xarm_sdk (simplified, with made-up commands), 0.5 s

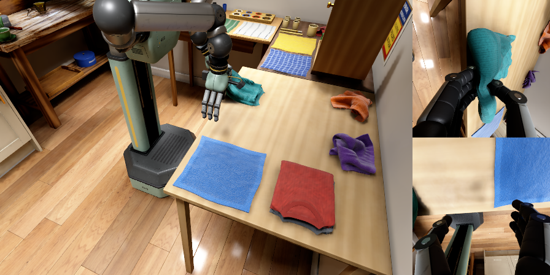R 480 -279 936, -1 0 -100, 0 -100 0, 112, tips 0 -66 145, 23 64 147, 0 64 147, -23 64 147. L 417 23 864, 62 -1 -78, 78 0 62, 4, tips 0 15 145, 23 0 145, 0 -6 147, -23 0 145. Base. Camera 735 -996 1508, -27 66 -70, 92 39 1
right.set_servo_cartesian([480.1, -279.4, 935.8, -179.7, 0.3, 0.1])
right.set_gripper_position(758)
right.move_thumb(0.0, -65.8, 144.6)
right.move_index(23.0, 63.9, 146.8)
right.move_middle(0.0, 64.3, 146.6)
right.move_ring(-23.0, 63.5, 146.7)
left.set_servo_cartesian([416.5, 23.3, 863.5, 141.6, 0.3, 89.6])
left.set_gripper_position(26)
left.move_thumb(0.0, 15.2, 145.0)
left.move_index(23.0, 0.4, 144.9)
left.move_middle(0.0, -6.4, 147.0)
left.move_ring(-23.0, 0.4, 145.4)
base.move(0.0, 0.0, 0.0)

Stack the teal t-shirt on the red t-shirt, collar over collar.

right.set_servo_cartesian([480.4, -279.4, 935.4, -179.8, 0.3, 0.1])
right.set_gripper_position(755)
right.move_thumb(0.0, -65.7, 144.7)
right.move_index(23.0, 63.8, 146.0)
right.move_middle(0.0, 64.1, 146.2)
right.move_ring(-23.0, 63.9, 146.6)
left.set_servo_cartesian([443.6, 22.3, 929.6, 147.7, 0.2, 89.6])
left.set_gripper_position(0)
left.move_thumb(0.0, 1.6, 138.9)
left.move_index(23.0, 3.5, 143.4)
left.move_middle(0.0, 2.5, 143.3)
left.move_ring(-23.0, 4.2, 143.6)
base.move(0.2, 0.0, 0.0)
